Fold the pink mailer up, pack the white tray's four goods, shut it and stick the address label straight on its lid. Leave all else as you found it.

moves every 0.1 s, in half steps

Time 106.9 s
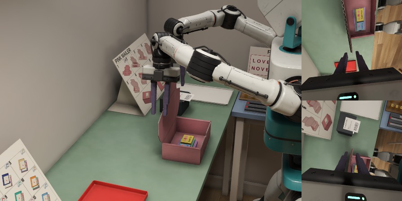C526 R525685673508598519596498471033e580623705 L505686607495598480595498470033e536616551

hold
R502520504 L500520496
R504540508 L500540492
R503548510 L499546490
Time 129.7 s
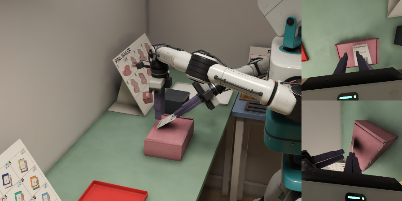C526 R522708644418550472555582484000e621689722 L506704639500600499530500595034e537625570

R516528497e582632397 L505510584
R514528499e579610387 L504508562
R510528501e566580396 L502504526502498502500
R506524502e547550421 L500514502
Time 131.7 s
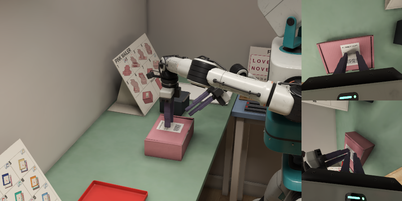C526 R535710659422560481563576483012e646716691 L516719647500600500530500595034e538633578

R498480558514518469523 L518518493e498496494
R496478558512518467500e387462549 L504516500e500504504
R494478558512518467525e392440569 L500508502
R494478560514518469500e402428566 L504498500
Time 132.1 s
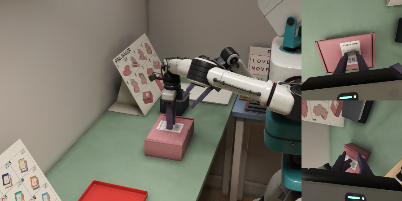C526 R534705671437578497577561480048e622708701 L517721646499600500529500596034e538632577

R494476558514518469513e411424555 L510486499
R495474556512516469500e423416551 L526484494
R495472556512516469500e438394564 L543496487
R499478542509514477500e463408554 L537510488
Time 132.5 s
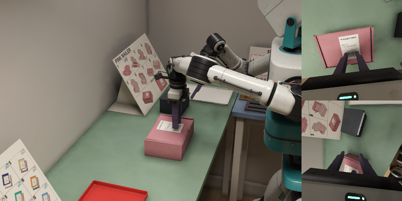C526 R533700684457590512586544474061e605689714 L524719644500600500530500596034e538628574

R499490520e487454525 L518518495
R500498502500500498500 L504514500
R500500500 L500508500
hold
hold
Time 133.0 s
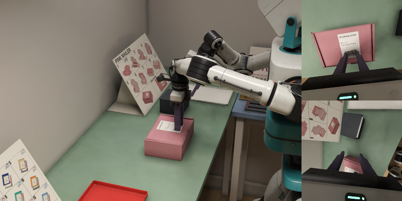C526 R533699685460591513587542473061e604683718 L525721644500600500529500596034e537629574

L498468496500500498505
L495432488500500498510
L484426465e498456460
L472444442500500500515e495460442
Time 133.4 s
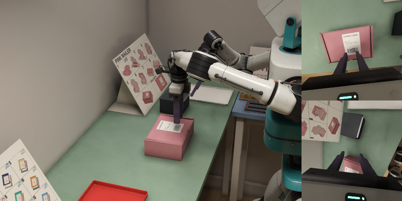C526 R533699685460591512587542473061e604683718 L524710640500600500529500596036e537623569

L463460426e492470432
L463470420500500500505
L463474420
L463474420498500498506
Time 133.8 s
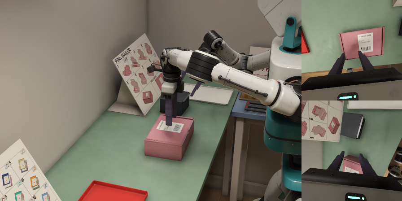C526 R533699685460591512587542473061e604683718 L515702623500600501530499596054e535618552

L463474420e502490436
L466476428e506486442
L479484455
L493496484
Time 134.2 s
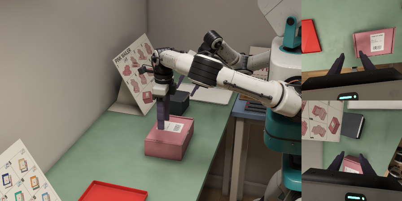C526 R533699685460591512587542473061e604683718 L508697609500600500529499596060e536616540

hold
hold
hold
hold
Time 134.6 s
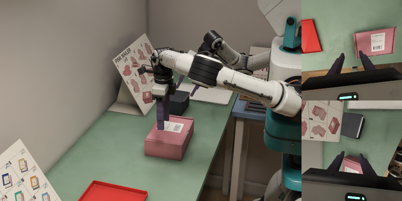C526 R533699685460591512587542473061e604683718 L508697609501600500530500596060e536616541

hold
hold
hold
hold
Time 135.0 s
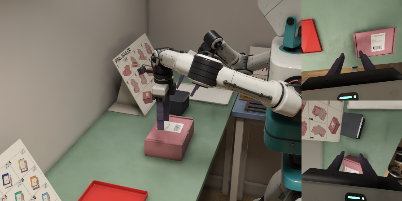C526 R533699685460591512587542473061e604683718 L508697609500600500529500596060e536616541

hold
hold
hold
hold
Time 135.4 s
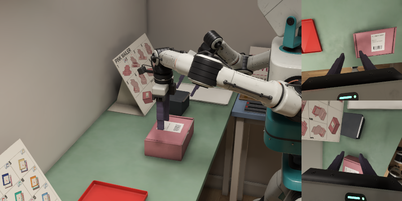C526 R533699685460591512587542473061e604683718 L508697609500600500529500596060e536616541

done
